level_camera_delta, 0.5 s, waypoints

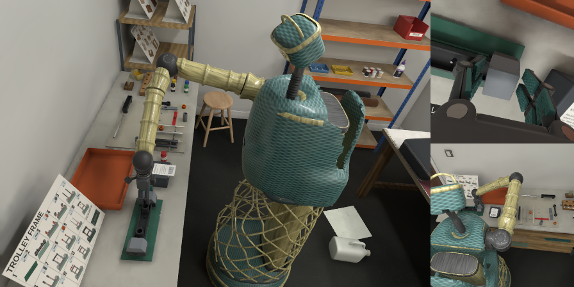R -215 1144 905, 1 100 0, 1 0 100, 67. Base. Camera 1223, 7 65 75, 99 -10 0

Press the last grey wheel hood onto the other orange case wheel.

R500464499500501501519 B500500500
